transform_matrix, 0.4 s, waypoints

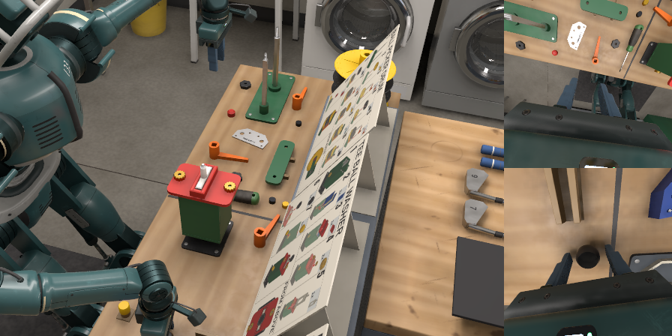R 474 -304 23, 1 0 -100, 17 -99 0, 62. L 381 313 298, 0 1 -100, 0 -100 -1, 39. Base. Camera 823 -865 1137, -20 69 -69, 96 29 1
right matrix: 0.986 0.168 0.008 0.474 0.168 -0.986 0.004 -0.304 0.009 -0.003 -1.000 0.023; gripper: 0.062
left matrix: 1.000 -0.004 -0.002 0.381 -0.004 -1.000 0.006 0.313 -0.002 -0.006 -1.000 0.298; gripper: 0.039
base: 0.000 0.000 0.000

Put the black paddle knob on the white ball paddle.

right matrix: 0.984 0.176 0.002 0.475 0.176 -0.984 0.004 -0.304 0.003 -0.004 -1.000 0.022; gripper: 0.022
left matrix: 1.000 0.002 0.002 0.381 0.002 -1.000 0.010 0.313 0.002 -0.010 -1.000 0.297
